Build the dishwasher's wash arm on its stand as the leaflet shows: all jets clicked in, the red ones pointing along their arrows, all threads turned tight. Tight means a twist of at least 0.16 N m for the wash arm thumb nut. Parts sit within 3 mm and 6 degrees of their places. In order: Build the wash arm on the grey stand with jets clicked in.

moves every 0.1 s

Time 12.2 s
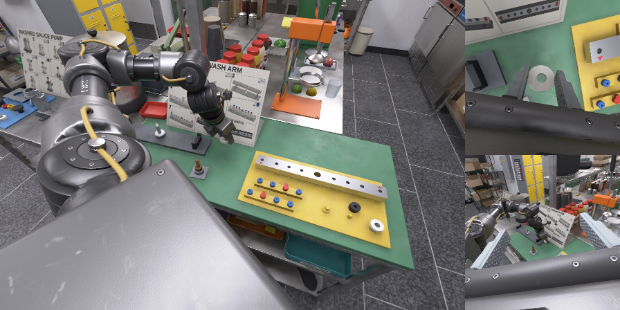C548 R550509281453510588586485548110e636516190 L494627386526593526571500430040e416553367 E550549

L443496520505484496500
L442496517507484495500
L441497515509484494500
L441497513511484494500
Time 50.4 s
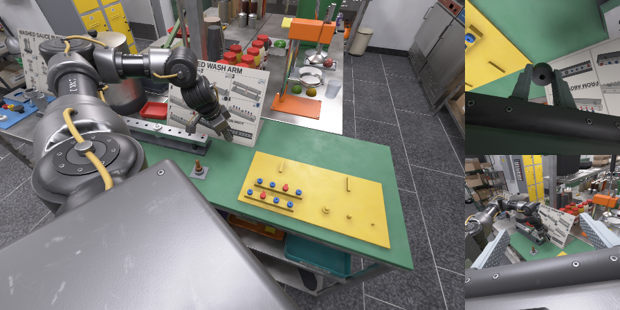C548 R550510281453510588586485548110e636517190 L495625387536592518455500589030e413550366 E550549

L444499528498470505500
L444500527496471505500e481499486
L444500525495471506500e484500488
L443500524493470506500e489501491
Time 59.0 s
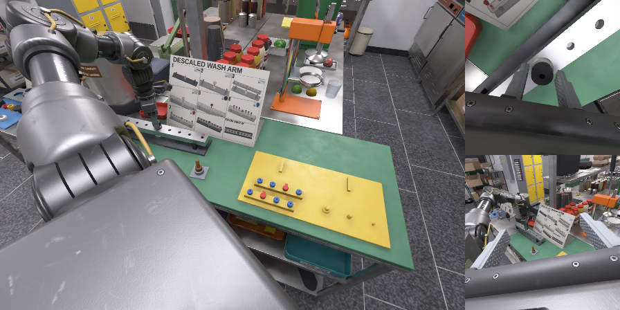C548 R550509281453510588586485548110e636517190 L424634414500600500543500410041e408535361 E550549

L500500499500442500500
L500500499500442500500
L500500500500442500500
L500500500500442500500
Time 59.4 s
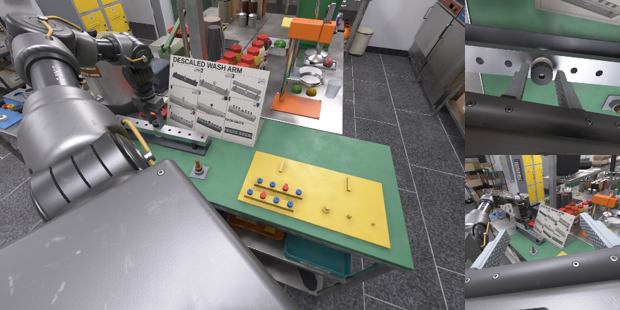C548 R550509281453510588586485548110e636517190 L424634414501600500595500469041e406539361 E550549

L500499500500442500500
L500500500500442500500
L500500500499442500500
L500500499499442500500
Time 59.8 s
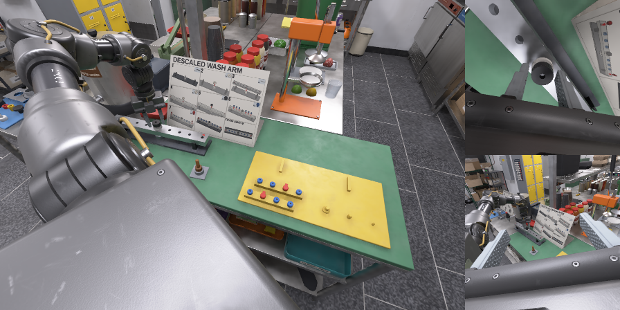C548 R550509281453510588586485548110e636517190 L424634414501600500588499548041e406541360 E550549

L500500499500442500500
L499500499500443501500
L500499500500442501500
L501500500500442500500
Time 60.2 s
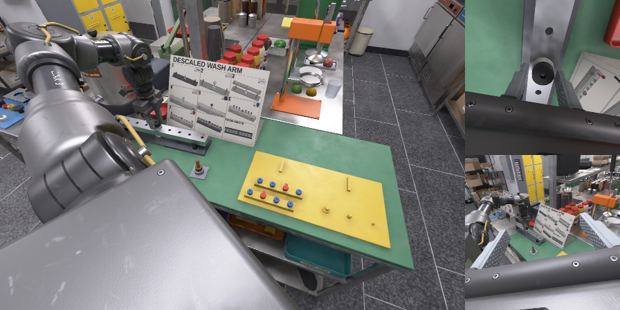C548 R550509281453510588586485548110e636517190 L424634414500600500526500597041e405542360 E550549

L500500500500442500500
L500500500500442500500
L500500500500442500500
L500500500500442500500
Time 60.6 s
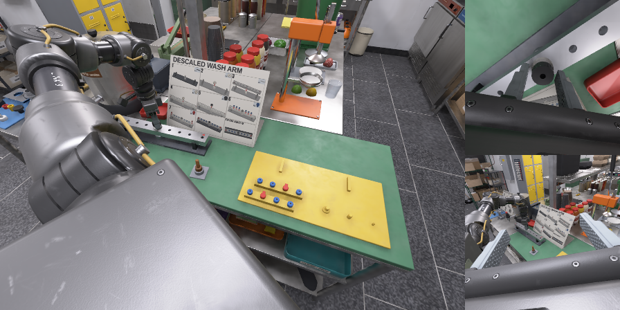C548 R550509281453510588586485548110e636517190 L424634414500600500448500585041e405543360 E550549

L500500499500442500500
L500500499500442500500
L500499500500443500500
L500499500500443500500
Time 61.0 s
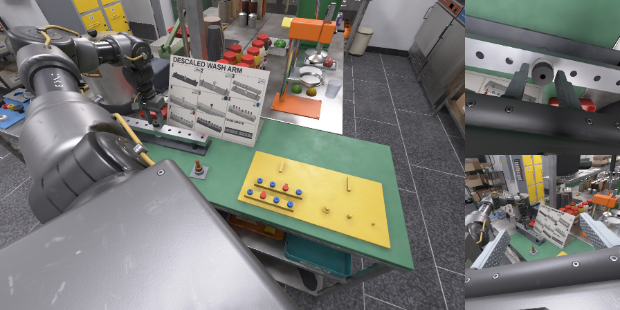C548 R550509281453510588586485548110e636517190 L424634414500600500405500531041e405544360 E550549

L500500500500442500500
L500500499500442500500
L500500500500446500500
L500500500500465500500
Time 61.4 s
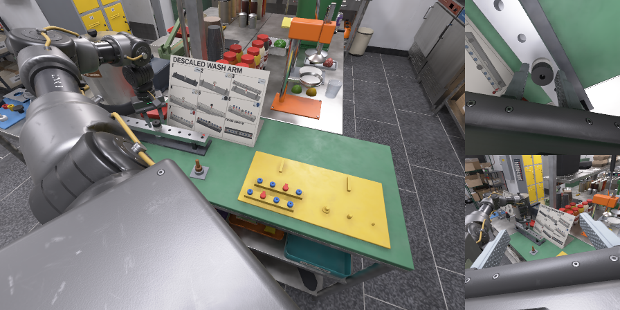C548 R550509281453510588586485548110e636517190 L424634414500600500415500447041e405544360 E550549

L500500500500486500500
hold
L500499500500500500500
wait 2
L500500499500500500460
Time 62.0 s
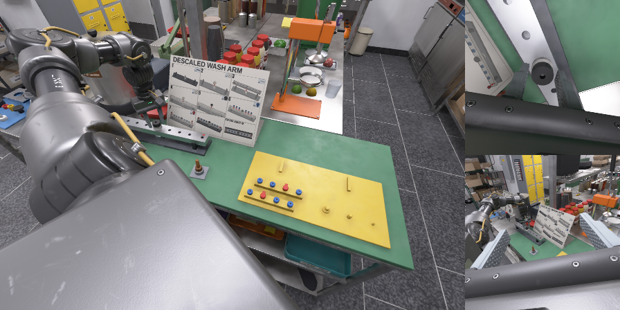C548 R550509281453510588586485548110e636517190 L424634414500600500418500443041e405545360 E550549

hold
hold
hold
L500500500
hold
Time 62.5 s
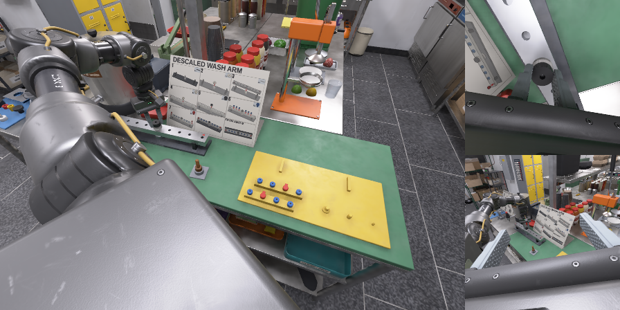C548 R550509281453510588586485548110e636517190 L424634414500600500418500443031e405545360 E550549

L500500500500512500500
L500500500500534500500
L500500500500551500500
L500500500500557500500
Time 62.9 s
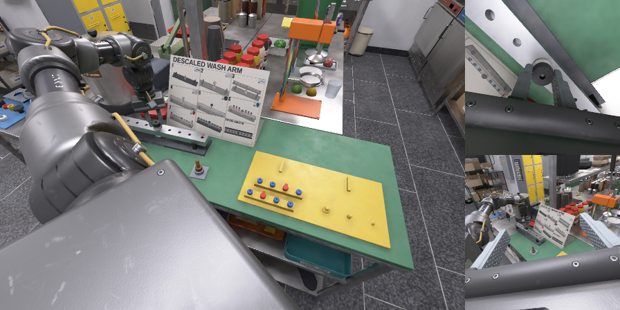C548 R550509281453510588586485548110e636517190 L424634414500600500402500479031e405544360 E550549

L500500500500557500500
L500500500500558500500
L500500500500559500500
L501500500500558500500
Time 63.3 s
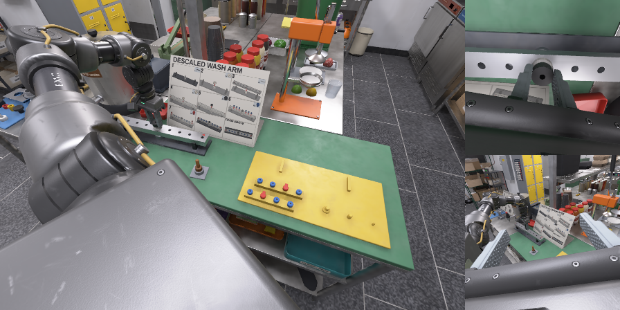C548 R550509281453510588586485548110e636517190 L424634414500600500417500556031e405543360 E550549

L501500500500558500500
L501500500500558500500
L501500500500558500500
L501500499500558500500
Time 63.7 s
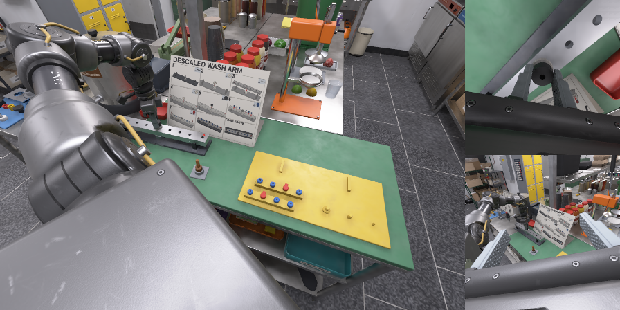C548 R550509281453510588586485548110e636517190 L424634414500600500483499599031e405542360 E550549

L501500499499558500500
L501500499499558500500e499503500
L501500499500558500500
L501500499500558500500
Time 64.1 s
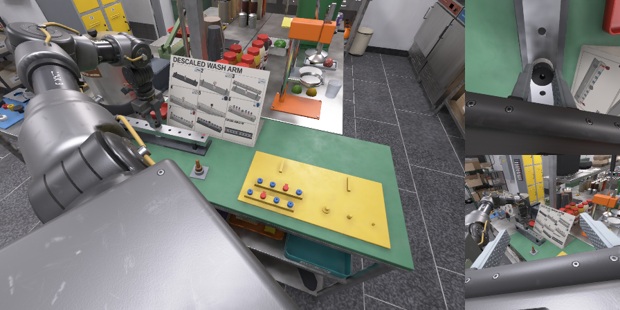C548 R550509281453511588586485548110e636517190 L424634414500600500560500580031e405542360 E550549

L501500499499558500500
L501500499499558500500
L501500499500558500500
L501500499500558500500
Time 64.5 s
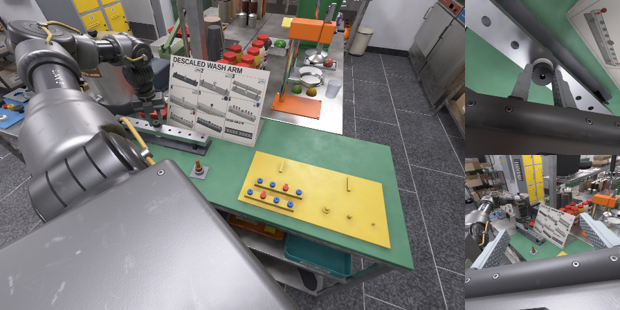C548 R550509281453511588586485548110e636517190 L424634414500600500598500521031e406541360 E550549

L501500499500558500500
L500500499500558500500
L500500499500558500500
L500500499500558500500
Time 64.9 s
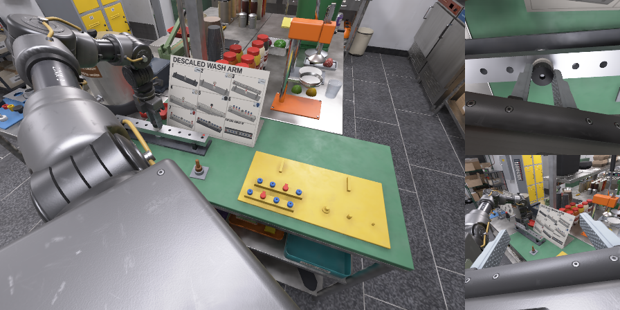C548 R550509281453510588586485548110e636517190 L424634414500600500583500444031e406539361 E550549

L500500499500558500500
L500500499500558500500
L500500499500558500500
L500500499500558500500
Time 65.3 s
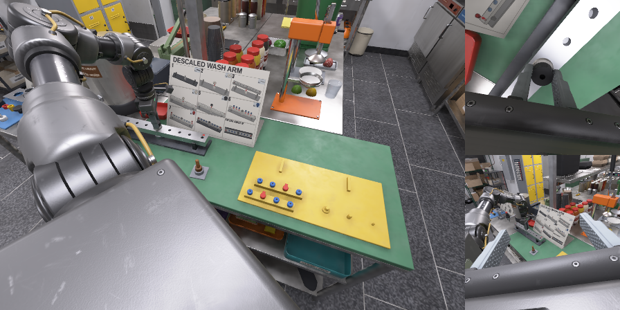C548 R550509281453510588586485548110e636517190 L424635414500600500506500400031e408535361 E550549

L500500499500546500500
L500500499500524500500
hold
hold
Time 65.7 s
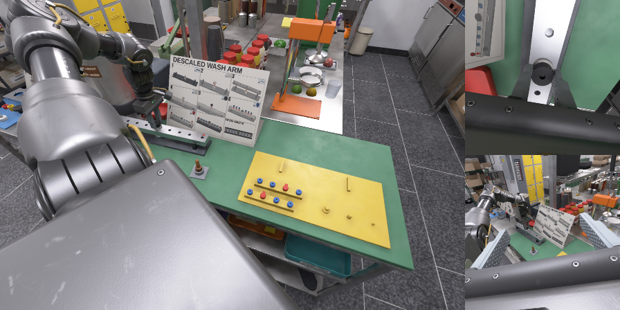C548 R550510281453511588586485548110e636517190 L424635414500600500465500406031e410532362 E550549

L500500499500500500510
hold
hold
L500500500
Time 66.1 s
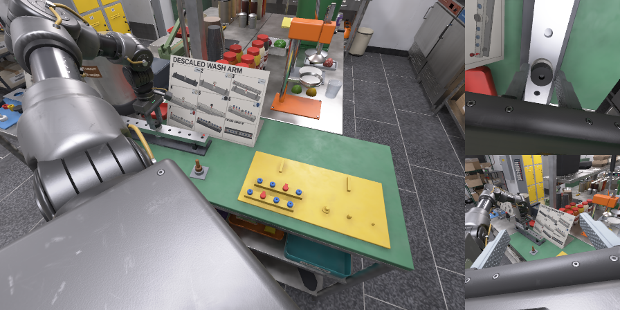C548 R550509281453510588586485548110e636517190 L424635413500600500465500406041e410532362 E550549

L500500501500496500500
L500500501500477500500
L500500500500456500500
L500499500500445500500
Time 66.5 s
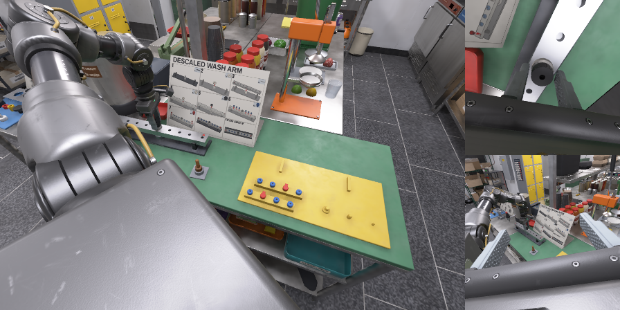C548 R550509281453511588586485548110e636517190 L424635414500600500504500400041e409534361 E550549

L500499500500443500500
L500500499500442501500
L500500499500442501500
L500500500500442500500
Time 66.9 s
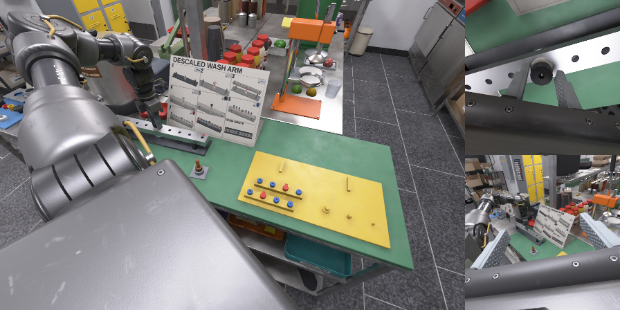C548 R550509281453510588586485548110e636517190 L424635414500600500575500434041e407538361 E550549

L500500500500442500500
L500500500500442500500
L500500500500442500500
L500500500500442500500
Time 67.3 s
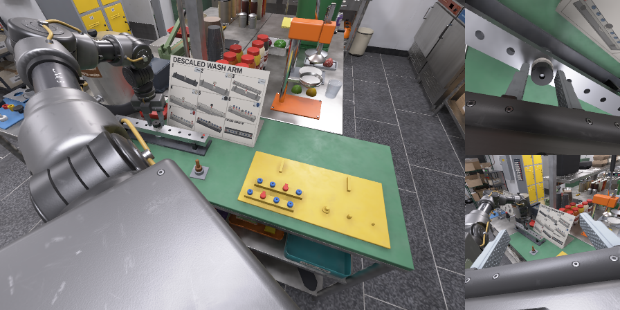C548 R550509281453510588586485548110e636517190 L424635414500600500600500509041e406541360 E550549

L500500499500442500500
L500499499500442500500
L500499500500442500500
L500500500500442500500
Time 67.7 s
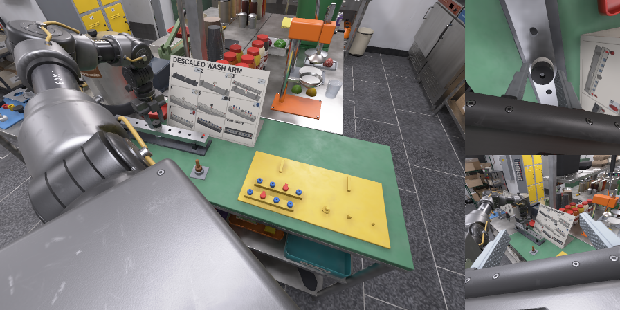C548 R550509281453510588586485548110e636517190 L424635414501600500562499579041e405542360 E550549

L500500500500442501500
L500500500500442500500
L500500500500442500500
L500500499500442500500
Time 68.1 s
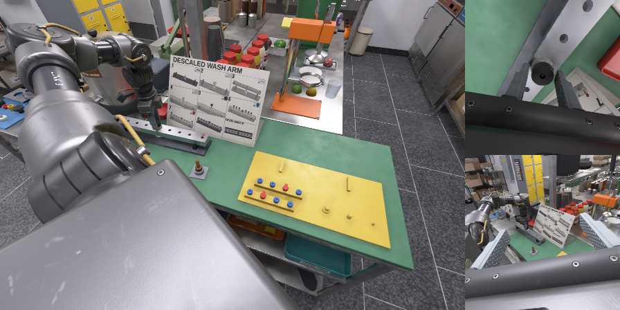C548 R550509281453510588586485548110e636517190 L424635414500600500485500599041e405543360 E550549

L500500499500442500500
L500500500500442500500
L500500500500442500500
L500499500500442500500
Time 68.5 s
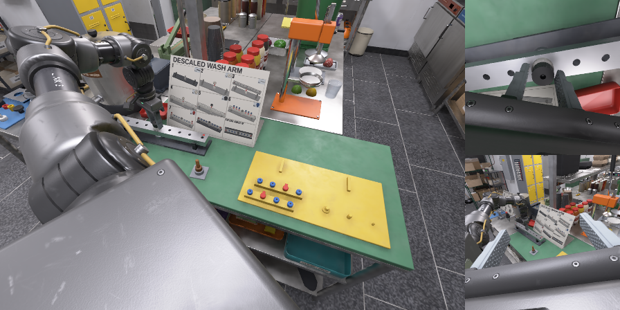C548 R550509281453510588586485548110e636517190 L424635414500600500424499565041e405544360 E550549

L500499500500442500500
L500500500500442499500
L500500499500442499500
L500500499500442500500
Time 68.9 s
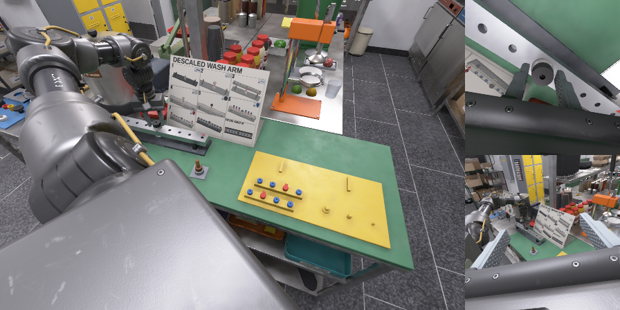C548 R550509281453510588586485548110e636517190 L424635414500600500401500490041e405544360 E550549

L500499500500446500500
L500500500500465500500
L500500500500486500500
hold
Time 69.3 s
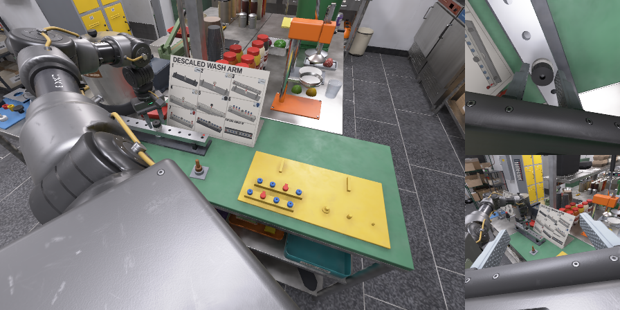C548 R550509281453510588586485548110e636517190 L424635414500600500419500442041e405544360 E550549

L500499500500500500500
hold
hold
L500500499500500500460
hold
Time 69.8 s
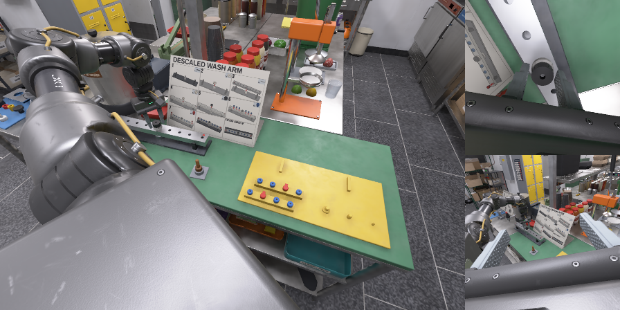C548 R550509281453510588586485548110e636517190 L424635414500600500419500442037e405544360 E550549

hold
L500500500
L500500500500513500500
L500500500500534500500
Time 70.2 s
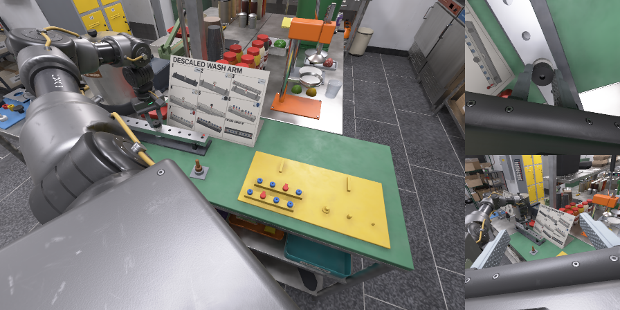C548 R550509281453510588586485548110e636517190 L424635414500600500416500446031e405544360 E550549

L500500500500551500500
L500500500500557500500
L500500500500558500500
L500500500500558500500
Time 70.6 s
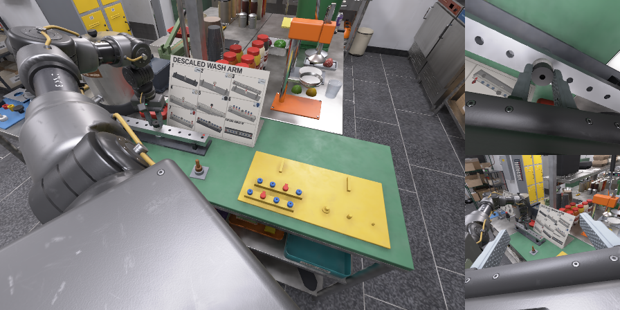C548 R550509281453510588586485548110e636517190 L424635414500600500402500518031e405544360 E550549

L501500500500558500500
L501500500500558500500
L501500500500558500500
L501500500500559500500
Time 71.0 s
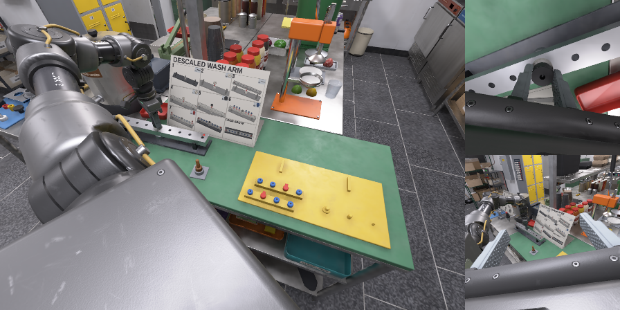C548 R550509281453511588586485548110e636517190 L424635414500600500445500584031e405543360 E550549

L501500500500559500500
L501500499500558500500
L501500499500558500500e500501500
L501500499500558500500
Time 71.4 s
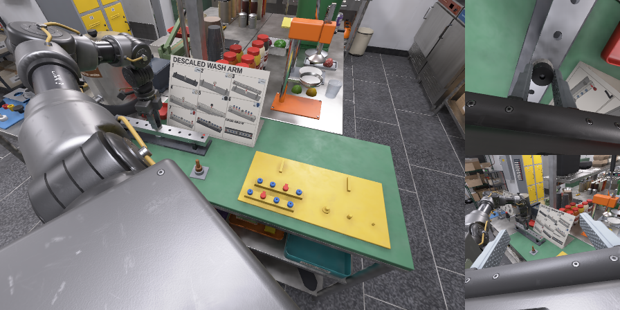C548 R550509281453511588586485548110e636517190 L424635414500600500524500597031e405542360 E550549

L501500499500558500500
L501500499500558500500
L501500499500558500500
L501500499500558500500
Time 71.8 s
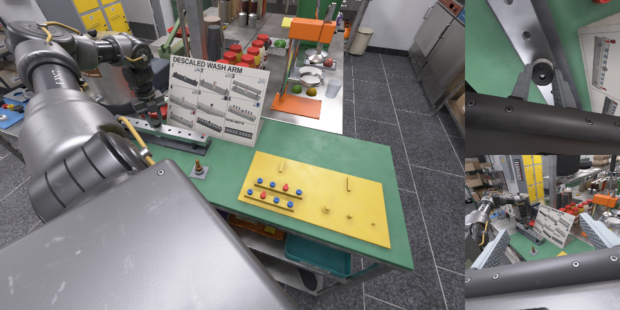C548 R550509281453511588586485548110e636517190 L424635414500600500587500550031e406542360 E550549

L501500499500558500500
L501500499500559500500
L501500499500559500500
L500500499500558500500
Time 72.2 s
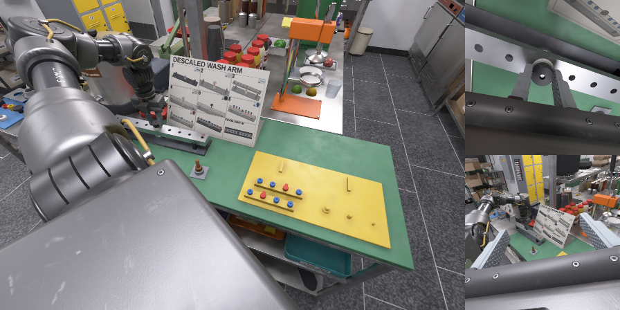C548 R550509281453511588586485548110e636517190 L424635414500600500596500471031e406540360 E550549

L500500499500558500500
L500500499500559500500e502496501
L500500499500558500500
L500500499500558500500
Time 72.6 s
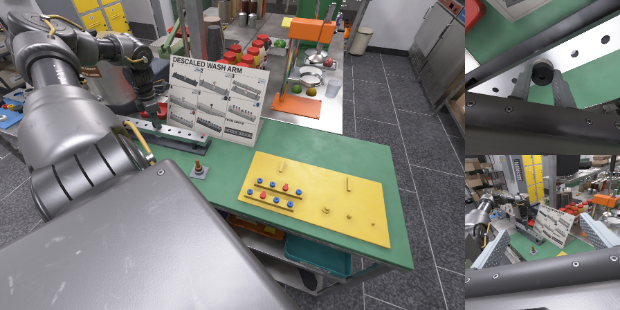C548 R550509281453510588586485548110e636517190 L424635414500600500545500411031e407538361 E550549

L500500499500558500500
L500500499500558500500
L500500499500546500500
L500500499500525500500
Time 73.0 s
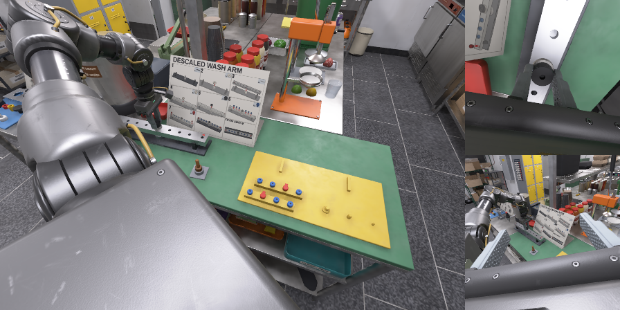C548 R550509281453510588586485548110e636517190 L424635414500600500476500403031e409533362 E550549

hold
hold
hold
L500500500500499500510
hold
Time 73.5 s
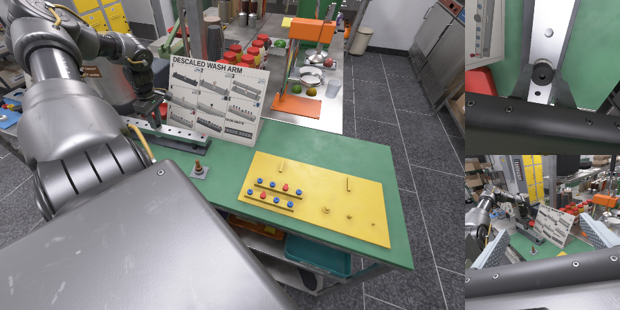C548 R550509281453511588586485548110e636517190 L424635414500600500464500407031e410533362 E550549

hold
hold
L500500500500488500500
L500500500500466500500
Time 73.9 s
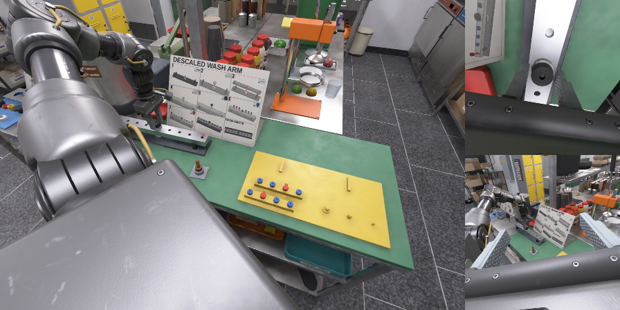C548 R550509281453510588586485548110e636517190 L424635414500600500465500406041e409533362 E550549

L500500500500449500500
L500499500500442500500
L500500499500442500500
L500500499500442500500
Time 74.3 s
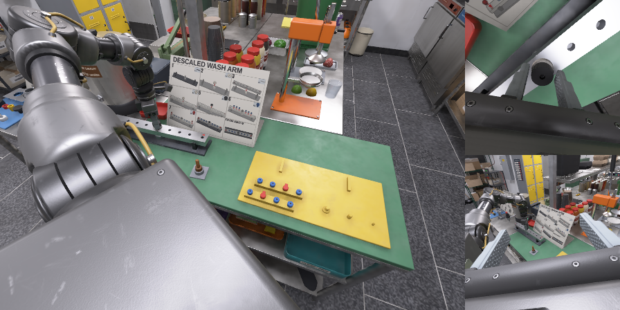C548 R550509281453510588586485548110e636517190 L424635414500600500543500410041e407537361 E550549

L500500500500442500500
L500500500500441500500
L500499500500442500500
L500500499500442500500
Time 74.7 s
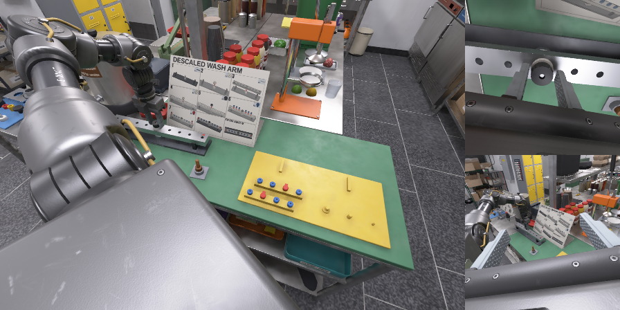C548 R550509281453510588586485548110e636517190 L424635414500600500595500469041e406540360 E550549

L500500500500442500500
L500500500500442500500
L500500500500442500500
L500500499500442500500
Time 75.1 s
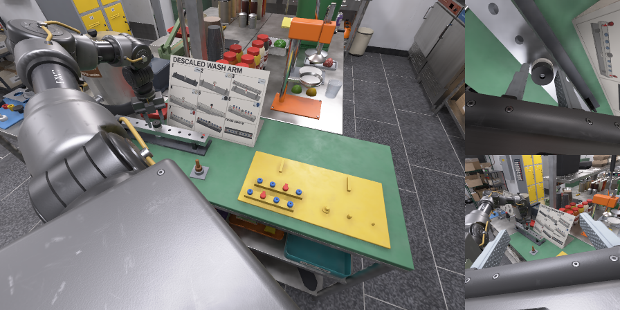C548 R550509281453510588586485548110e636517190 L424635414500600500588500548041e405541360 E550549

L500500499500442500500
L500499500499442500500
L500499500499442500500
L500500500500442500500
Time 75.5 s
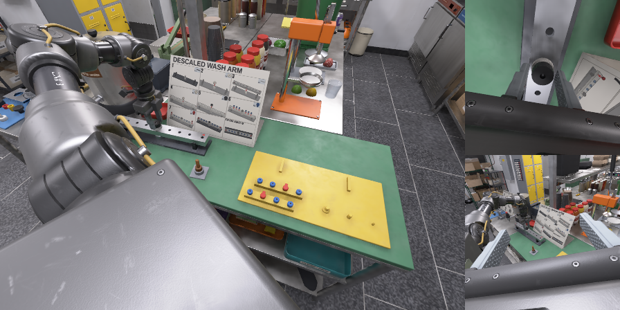C548 R550509281453510588586485548110e636517190 L424635414500600500525500597041e405543360 E550549

L500500500500442500500
L500500499500442500500
L500500499500441500500
L500500499500442500500
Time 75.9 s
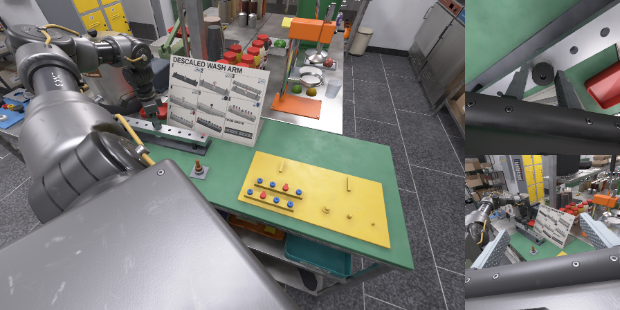C548 R550509281453510588586485548110e636517190 L424635414500600500447500585041e405543360 E550549

L500499500500442500500
L500500500500442500500
L500500500500441500500
L500500500500442500500
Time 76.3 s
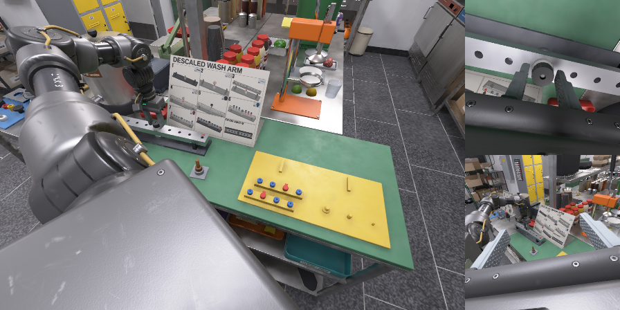C548 R550509281453510588586485548110e636517190 L424635414500600500402500519041e405544360 E550549

L500500500500442500500
L500500500500442500500
L500500500500454500500
L500499500500476500500
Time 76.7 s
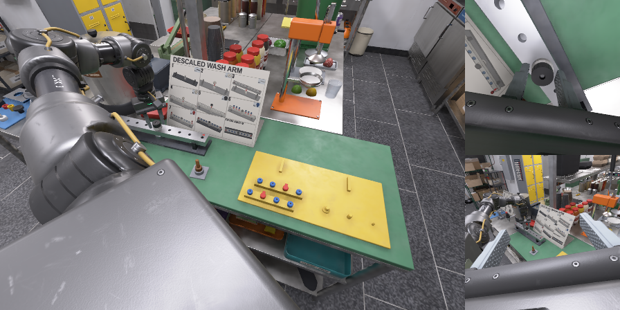C548 R550509281453510588586485548110e636517190 L424635414500600500416500446041e405545360 E550549

hold
hold
hold
L500500499500500500460
hold
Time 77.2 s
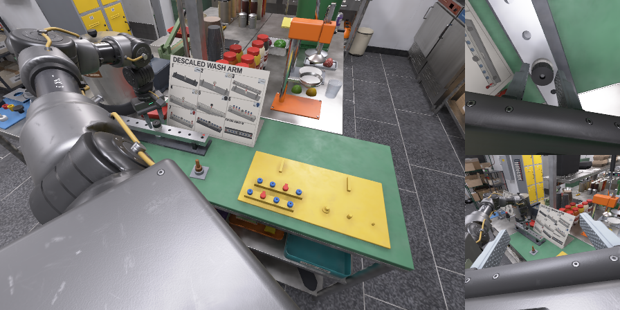C548 R550509281453510588586485548110e636517190 L424635414500600500419500441041e405545360 E550549

hold
L500500500
hold
hold
L500500500500513500500
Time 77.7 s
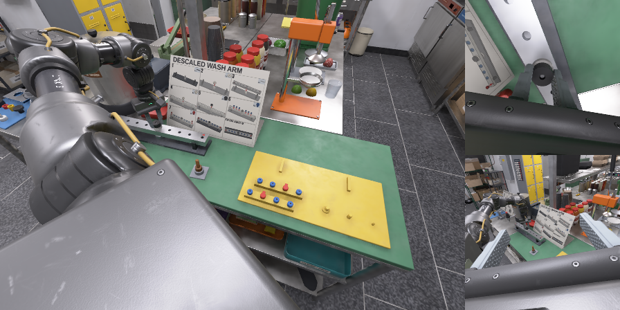C548 R550509281453510588586485548110e636517190 L424635414500600500419500441029e405545360 E550549

L500500500500534500500
L500500500500551500500
L500500500500557500500
L500500500500558500500
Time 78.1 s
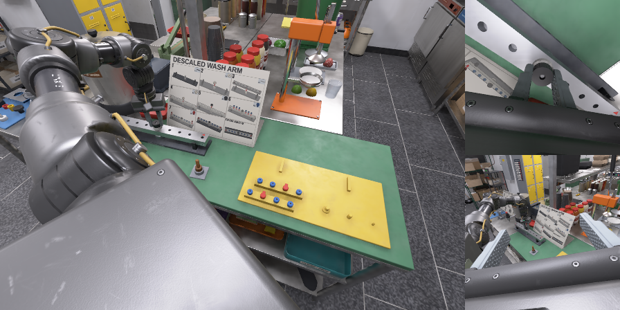C548 R550509281453510588586485548110e636517190 L424635414500600500400500497029e405544360 E550549

L500500500500559500500
L501500500500558500500
L501500500499558500500
L501500500499558500500
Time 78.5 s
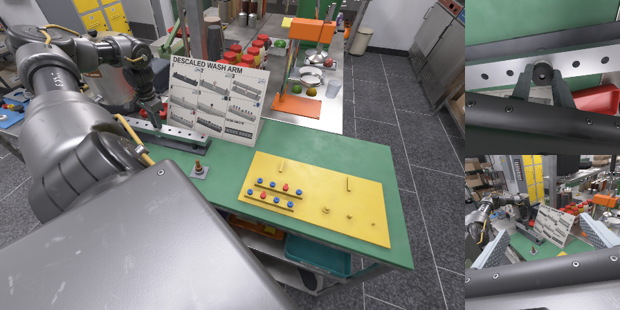C548 R550509281453510588586485548110e636517190 L424635414500600500429499571029e405543360 E550549

L501500500500558500500
L501500500500558500500
L501500499500558500500
L501500499500558500500
